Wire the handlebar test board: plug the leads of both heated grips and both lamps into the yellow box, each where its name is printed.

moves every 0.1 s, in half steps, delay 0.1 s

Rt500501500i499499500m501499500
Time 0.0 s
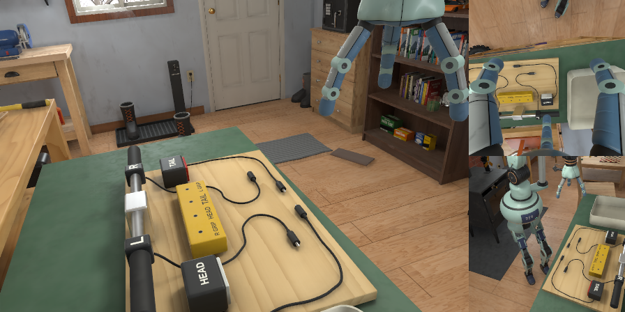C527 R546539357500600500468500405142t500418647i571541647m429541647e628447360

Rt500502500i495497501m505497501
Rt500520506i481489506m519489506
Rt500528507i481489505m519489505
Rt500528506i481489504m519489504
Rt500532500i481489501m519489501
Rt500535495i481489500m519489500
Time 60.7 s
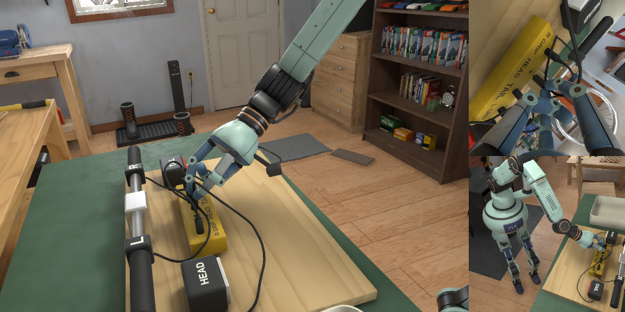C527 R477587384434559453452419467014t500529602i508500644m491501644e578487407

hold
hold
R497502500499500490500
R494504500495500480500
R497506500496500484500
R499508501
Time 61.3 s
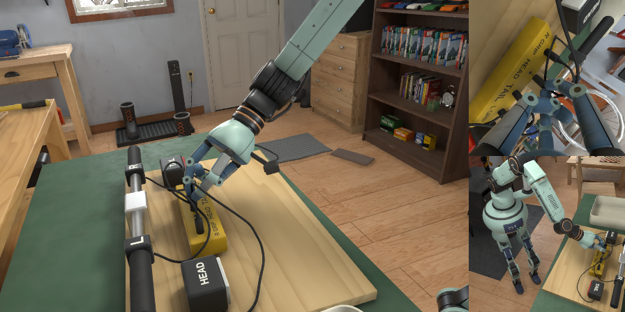C527 R476588384438562452446422468014t500528602i508500644m491501644e577488407

R500508500
R501508501
R501512501
R501516501
R501520501
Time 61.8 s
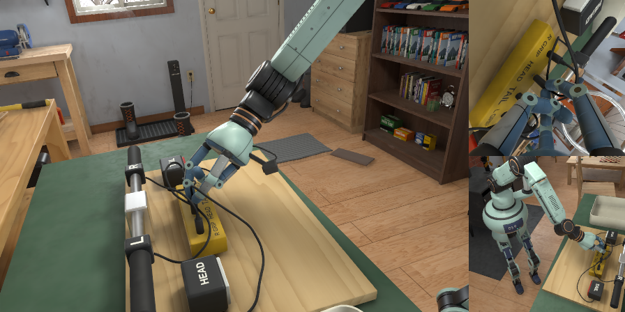C527 R476590384440563452444423469015t500529602i508501644m491502644e576489407

R504522501
R503524500
R500526500i487494493m513493493
R499524501t500499498i486493492
R500520500i487494493m512493493
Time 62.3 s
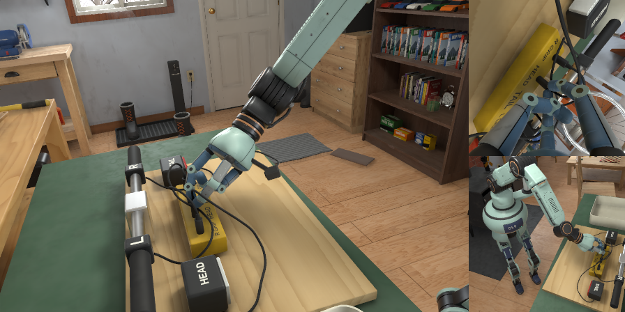C527 R477593385439563451445423469017t500528603i509506645m492507645e576491408

hold
R499516499
R497508497
R494500497
R493496496
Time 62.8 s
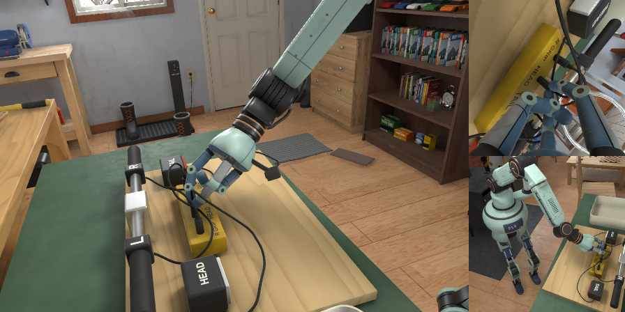C527 R477593385439563451445423469017t500528600i509507645m492508645e576491408

R496492496
R497492497t500501502
R499494499i488498494
Rt500500499i488500495m513499494
hold
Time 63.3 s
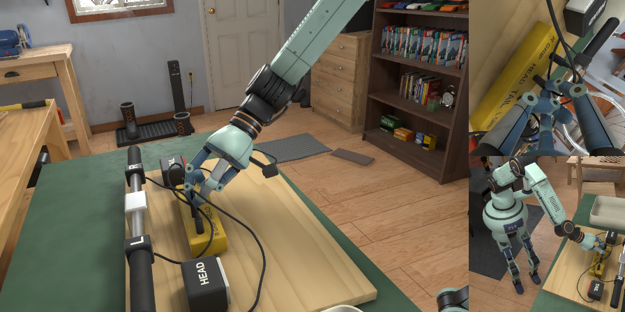C527 R476591384440564452444423469014t500528602i508500644m491502644e576490407

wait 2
Ri506504499m495503499
Rt500500501i508505499m492505499
hold
Rt500501502i509506501m492505501
Ri503504502m498503502
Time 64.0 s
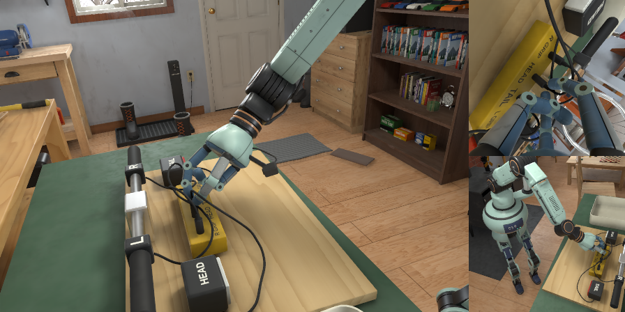C527 R476591384440564452444423469023t500528601i514504643m485506643e576490407

Ri500503503m501502503
Rt500499498
R500500500t500499498m502500501
hold
Rm501500500
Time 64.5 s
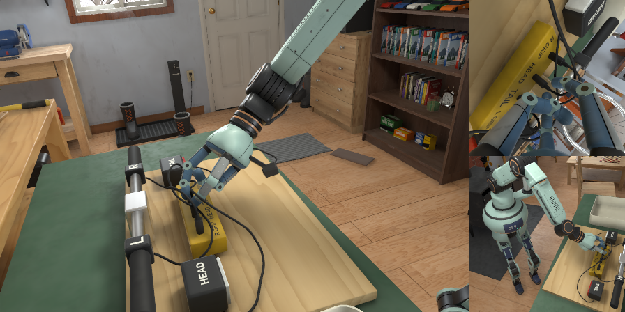C527 R476591384440564452444423469026t500528600i516508646m484509646e576490407

Ri499501500
Rt500500501
R501498501t500489523i501501500m499500500
R510490507t500454543i511507500m489506500
R521478516t500439539i522512500m479512500
R532464525t500435521i531518500m471517500
R538454530t500460507i527515500m474515500
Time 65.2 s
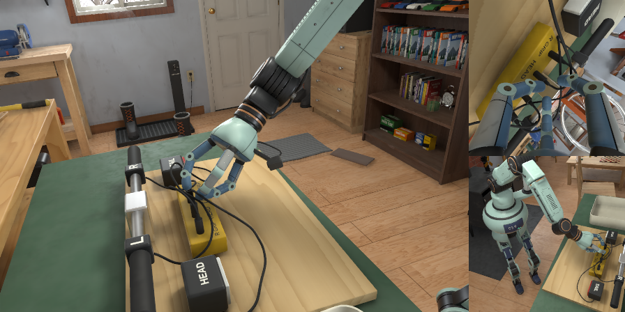C527 R479587387440564452444423469043t500478644i528516647m471516647e578487408

R545444535t500475501i518510500
R552436536i507504499
R556428538t500494499i502501500
R553430535
R546434528
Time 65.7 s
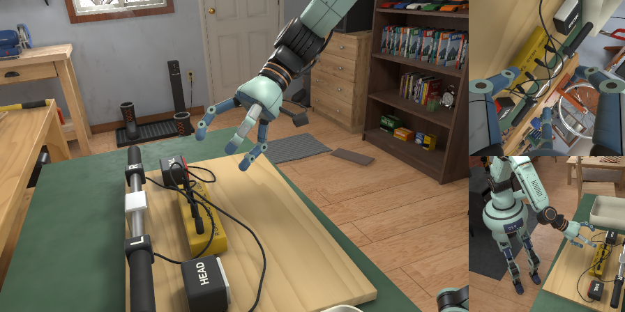C527 R493570396439563452444423469099t500443647i550529647m450529647e591472411

R541442522
R534452517
R525462512
R517474509
R510484504
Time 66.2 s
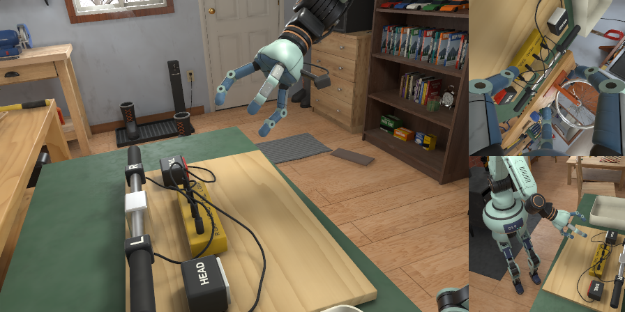C527 R502556401439563452444423469100t500442647i550529647m450529647e604462411

R504492501
hold
hold
hold
hold
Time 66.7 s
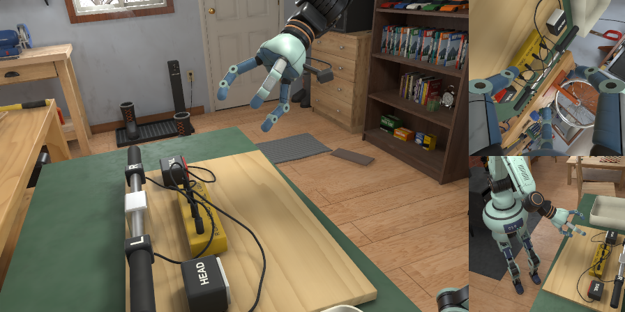C527 R503555402440564452444423469100t500442647i550529647m450529647e606460411

hold
hold
hold
hold
hold
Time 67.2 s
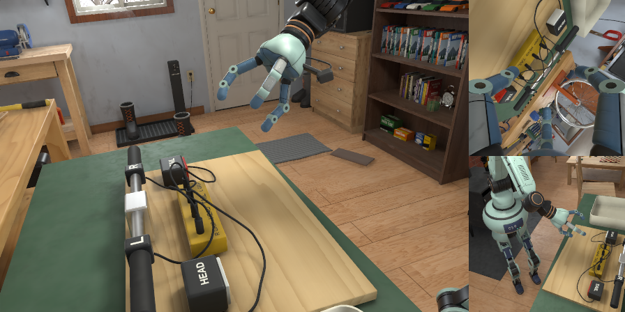C527 R503555402440564452444423469100t500442647i550529647m450529647e606460411

done
